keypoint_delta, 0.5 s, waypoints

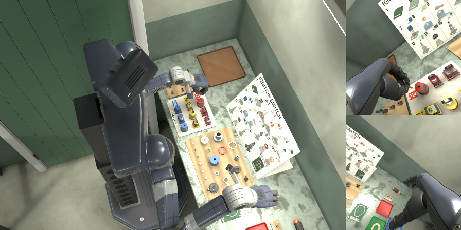R 272 1393 338, 0 100 0, 96 0 29, 96, tips 15 -12 123, 21 106 124, 4 106 125, -13 107 122, -28 104 102. L 107 1717 961, 3 100 2, -95 4 -32, 1, tips 15 -38 123, 23 -54 126, 6 -54 126, -10 -43 56, -22 -42 51. Base. Camera 1838, -2 90 44, 100 2 0

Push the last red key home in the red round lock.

R500500500500500500500500500 L500505494509500500501500497t501491497i499505498m500505497r500500500l500500500 B500500500
